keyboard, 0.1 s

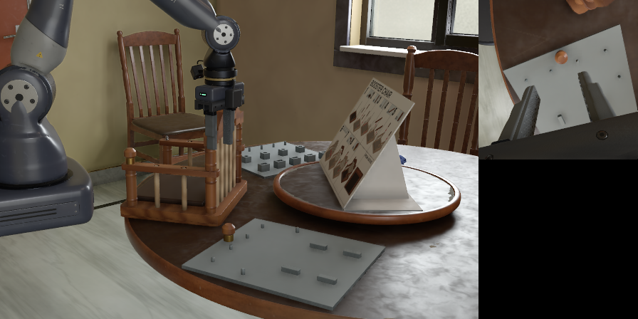R -38 308 1239, 0 100 1, 58 0 82, 45. Base. Camera 535, 0 27 96, 100 -1 0

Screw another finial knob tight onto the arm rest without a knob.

> d6 f22 s4 q1
